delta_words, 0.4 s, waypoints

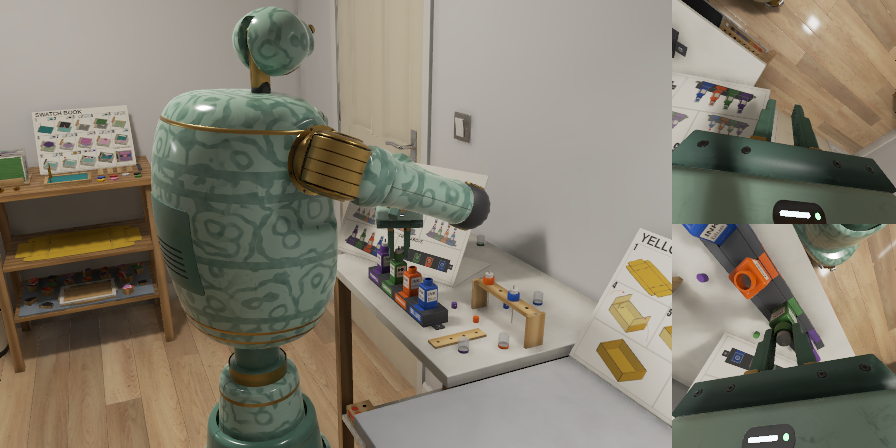R 140 583 1432, 0 100 1, -100 -1 1, 25. L -75 514 1732, 1 100 -1, -70 1 72, 24. Base. Camera 691, -1 33 94, 100 3 0

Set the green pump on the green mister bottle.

R left 2 down 1 tipnear 1 cw 46 tipleft 1 close 10 L right 0 B500500500
